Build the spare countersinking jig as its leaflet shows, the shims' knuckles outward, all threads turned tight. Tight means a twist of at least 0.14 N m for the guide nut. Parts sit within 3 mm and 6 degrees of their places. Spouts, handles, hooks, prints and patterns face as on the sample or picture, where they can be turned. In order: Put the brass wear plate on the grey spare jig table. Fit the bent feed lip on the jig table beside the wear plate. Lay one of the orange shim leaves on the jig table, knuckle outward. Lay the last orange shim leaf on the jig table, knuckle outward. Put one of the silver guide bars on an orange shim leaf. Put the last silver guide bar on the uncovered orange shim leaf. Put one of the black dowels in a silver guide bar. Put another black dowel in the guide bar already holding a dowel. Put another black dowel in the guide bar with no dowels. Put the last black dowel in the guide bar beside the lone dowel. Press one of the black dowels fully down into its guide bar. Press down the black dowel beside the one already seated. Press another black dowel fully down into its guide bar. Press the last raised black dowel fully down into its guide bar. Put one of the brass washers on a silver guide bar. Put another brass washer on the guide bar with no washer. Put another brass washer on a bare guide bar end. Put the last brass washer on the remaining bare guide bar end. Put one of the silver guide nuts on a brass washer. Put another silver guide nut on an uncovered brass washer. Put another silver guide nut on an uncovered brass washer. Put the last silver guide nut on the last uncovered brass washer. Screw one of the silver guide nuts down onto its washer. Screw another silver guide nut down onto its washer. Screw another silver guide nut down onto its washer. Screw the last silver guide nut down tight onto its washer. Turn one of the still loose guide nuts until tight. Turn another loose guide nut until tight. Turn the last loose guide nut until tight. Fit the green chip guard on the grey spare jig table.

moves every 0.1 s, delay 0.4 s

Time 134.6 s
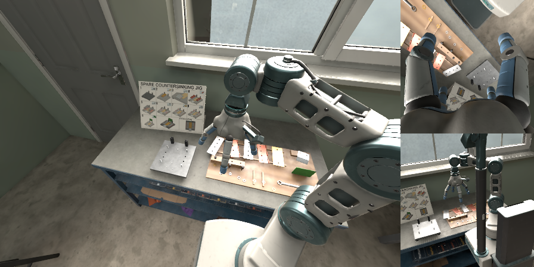C548 R523604332500600500403500523160t500407658i593500658m500593658r407500658e574548283

R526512511500496500500t500511499i489500499m500489499r511500499
R533519515500493500500t500511500i489500500m500489500r511500500
R539523517501491500500t500511500i489500500m500489500r511500500
R543525518501490500500t500512500i488500500m500488500r512500500
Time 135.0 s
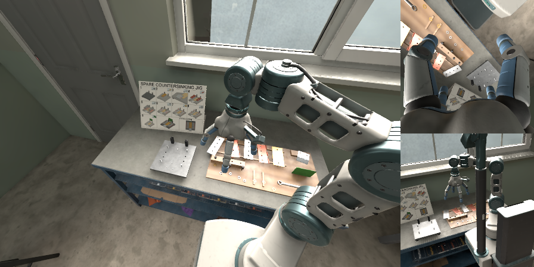C548 R525606332500600500403500522155t500413658i588500658m500588658r412500658e576548282

R545526519500489500500t500511500i489500500m500489500r511500500
R545527520500488500500t500511500i489500500m500489500r511500500
R545527520501488500500t500512500i489500500m500489500r511500500
R545526519501487500500t500510500i489500500m500489500r511500500
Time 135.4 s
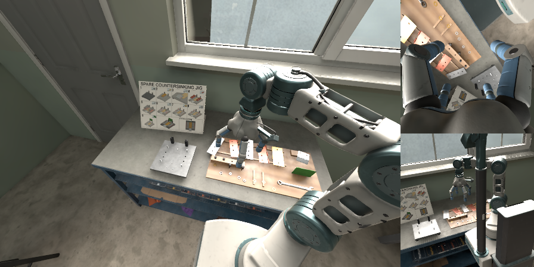C548 R539613338500600499401500513128t500427658i574500658m500574658r426500658e579548278

R545526519501487499500t500505500i495500500m500495500r505500500
R545527520501487499500t500503500i495500500m500495500r505500500
R545527520501487500500t500502500
R545527519501487500500t500508499i489500499m500489499r511500499
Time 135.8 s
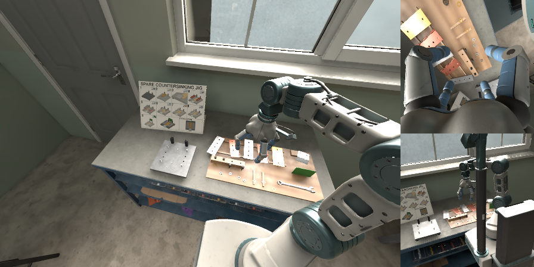C548 R558625347499600499400499496102t500441658i562500658m500562658r438500658e581548279

R544526520501488500500t500502500i497500500m500497500r503500500
R544526520501489499500t500499500i499500500m500499500r501500500
R544527520501489499500i503500500m500503500r497500500
R542527519501490499500
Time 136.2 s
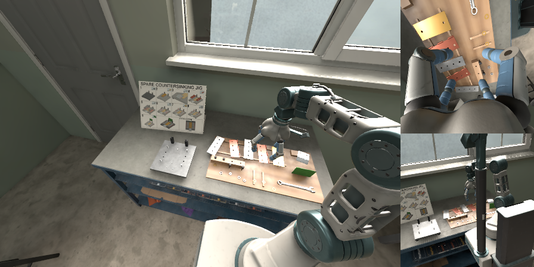C548 R577636355499600499403499476089t500447658i555500658m500555658r445500658e583550286

R536525517501492500500
R528523513501494500500
R518519509501495499500
R510514505
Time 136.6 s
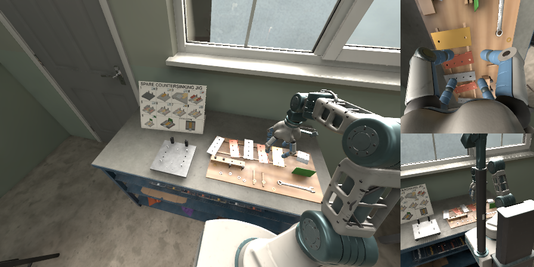C548 R596647363499600499408498460084t500449657i551500658m500551658r449500658e589555297

hold
R500502500500500500500
hold
hold
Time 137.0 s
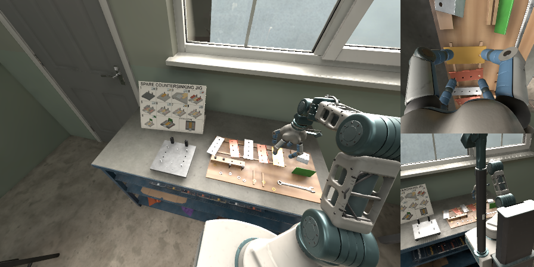C548 R608657368499600499413498451085t500448657i553500657m500553657r447500657e594561305

hold
hold
hold
R500506497
R499514495500500499500
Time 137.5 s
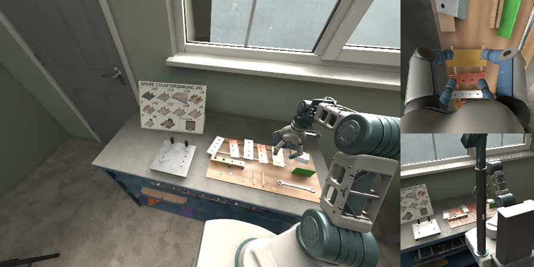C548 R609659369499600499413499450085t500448657i553500657m500553657r447500657e595562306

R499520496
R499521498501499499500
R500520499
R500517500500500499500
R500513500
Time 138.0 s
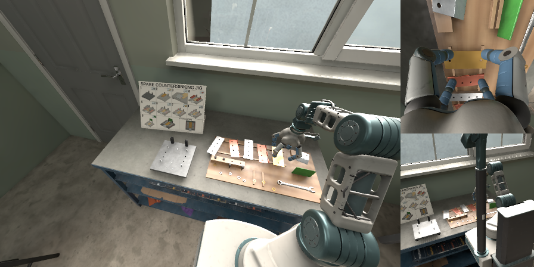C548 R609664367500600499413500450085t500448657i553500657m500553657r447500657e595563307

R500509500
hold
R500501500
hold
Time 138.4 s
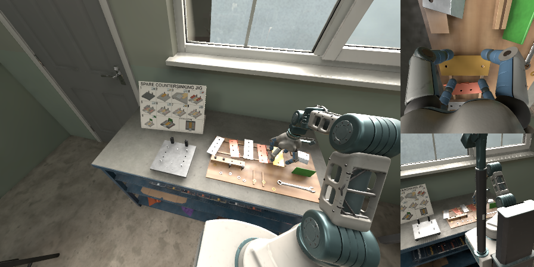C548 R609671367501600500414500450085t500448657i553500657m500553657r447500657e595565309

hold
Rt500506500i494500500m500494500r506500500
Rt500512500i488500500m500488500r512500500
Rt500512500i488500500m500488500r512500500
Rt500512500i488500500m500488500r512500500
Rt500502499i497500499m500497499r504500499
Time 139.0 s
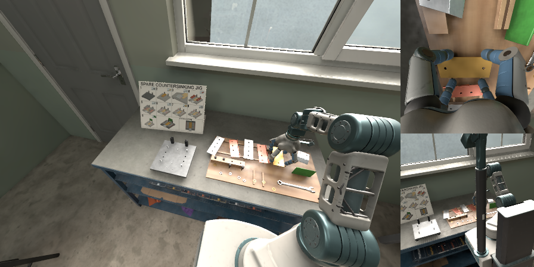C548 R609673367501600500414501450085t500448657i553500657m500553657r448500657e595566310

Rt500507497i490500497m500490497r511500497
Rt500512495i482500494m500482494r518500494
Rt500513496i481500494m500481494r520500494
hold
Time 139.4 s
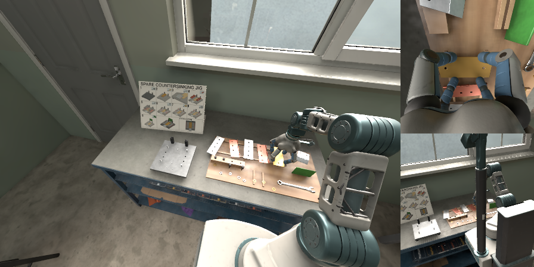C548 R609672367501600500414501450068t500457659i544500658m500544658r455500658e595566310

R500501500
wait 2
R500493500
R497485498
R487478493
R476477487
R464482481
R457488476
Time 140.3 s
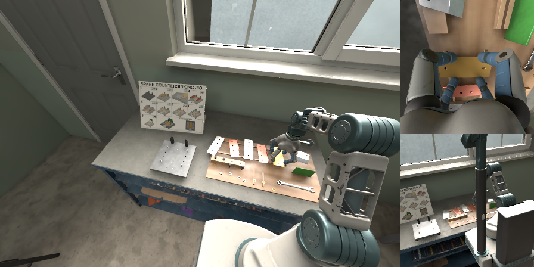C548 R609672367501600500414500450069t500457657i544500658m500544658r455500658e595565309

R453493474
R452496473
R451497473
R451497474500499501500
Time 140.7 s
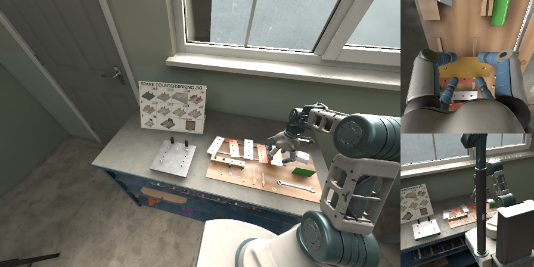C548 R597663361501600500414501450069t500457657i544500658m500544658r455500658e588557299

R451497476
R450497478
R448497481
R447498485
